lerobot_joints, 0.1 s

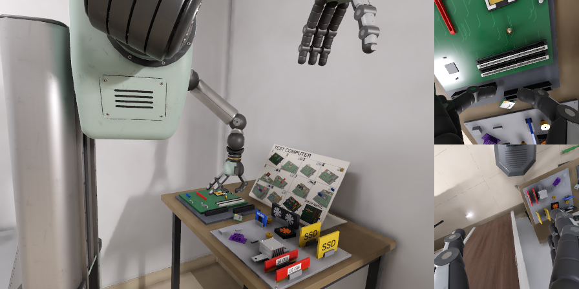R joints 157 31 -116 119 -74 55 82, 385 -142 574, 0 0 -100, 0 100 0, 126, tips 0 -75 145, 23 74 147, 0 74 147, -23 74 147. L joints 82 74 -119 98 -55 -8 -69, 393 486 75, -2 2 -100, 100 -2 -2, 28, tips 0 24 129, 23 -102 129, 0 -22 130, -23 -98 133. Torso joints 902. Base. Camera 91 -561 482, 21 96 -18, 98 -20 5
{"right_j1.pos": 157.2, "right_j2.pos": 31.4, "right_j3.pos": -115.8, "right_j4.pos": 119.4, "right_j5.pos": -74.3, "right_j6.pos": 54.5, "right_j7.pos": 82.4, "right_grip.pos": 100, "right_thumb_x.pos": 0.0, "right_thumb_y.pos": -75.3, "right_thumb_z.pos": 145.1, "right_index_x.pos": 23.0, "right_index_y.pos": 73.6, "right_index_z.pos": 146.7, "right_middle_x.pos": 0.0, "right_middle_y.pos": 73.6, "right_middle_z.pos": 146.7, "right_ring_x.pos": -23.0, "right_ring_y.pos": 73.6, "right_ring_z.pos": 146.7, "left_j1.pos": 82.0, "left_j2.pos": 74.1, "left_j3.pos": -119.5, "left_j4.pos": 98.1, "left_j5.pos": -54.7, "left_j6.pos": -8.0, "left_j7.pos": -68.6, "left_grip.pos": 22, "left_thumb_x.pos": 0.0, "left_thumb_y.pos": 23.6, "left_thumb_z.pos": 128.8, "left_index_x.pos": 23.0, "left_index_y.pos": -102.1, "left_index_z.pos": 129.2, "left_middle_x.pos": 0.0, "left_middle_y.pos": -22.2, "left_middle_z.pos": 130.3, "left_ring_x.pos": -23.0, "left_ring_y.pos": -98.3, "left_ring_z.pos": 132.9, "t1.pos": 902.3, "forward.pos": 0.0, "left.pos": 0.0, "turn_left.pos": 0.0}

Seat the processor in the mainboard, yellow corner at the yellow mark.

{"right_j1.pos": 157.1, "right_j2.pos": 31.4, "right_j3.pos": -115.9, "right_j4.pos": 119.3, "right_j5.pos": -74.4, "right_j6.pos": 54.5, "right_j7.pos": 82.3, "right_grip.pos": 100, "right_thumb_x.pos": 0.0, "right_thumb_y.pos": -75.3, "right_thumb_z.pos": 145.1, "right_index_x.pos": 23.0, "right_index_y.pos": 73.6, "right_index_z.pos": 146.8, "right_middle_x.pos": 0.0, "right_middle_y.pos": 73.6, "right_middle_z.pos": 146.8, "right_ring_x.pos": -23.0, "right_ring_y.pos": 73.6, "right_ring_z.pos": 146.8, "left_j1.pos": 80.8, "left_j2.pos": 71.2, "left_j3.pos": -119.4, "left_j4.pos": 100.1, "left_j5.pos": -54.7, "left_j6.pos": -10.2, "left_j7.pos": -69.3, "left_grip.pos": 25, "left_thumb_x.pos": 0.0, "left_thumb_y.pos": 26.0, "left_thumb_z.pos": 128.7, "left_index_x.pos": 23.0, "left_index_y.pos": -102.3, "left_index_z.pos": 129.2, "left_middle_x.pos": 0.0, "left_middle_y.pos": -23.2, "left_middle_z.pos": 130.2, "left_ring_x.pos": -23.0, "left_ring_y.pos": -102.7, "left_ring_z.pos": 128.8, "t1.pos": 902.2, "forward.pos": -0.2, "left.pos": 0.0, "turn_left.pos": 0.0}
